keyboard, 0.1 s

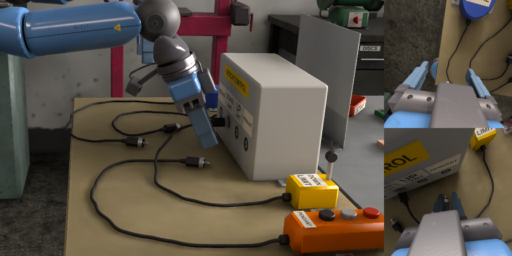R 43 326 896, 42 91 0, 1 0 -100, 20. L -104 269 1324, 0 100 0, 20 0 -98, 94. Base. Camera 1250, 2 33 95, 100 -5 0

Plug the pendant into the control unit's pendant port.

R> a8 f5 w5 e3 z18
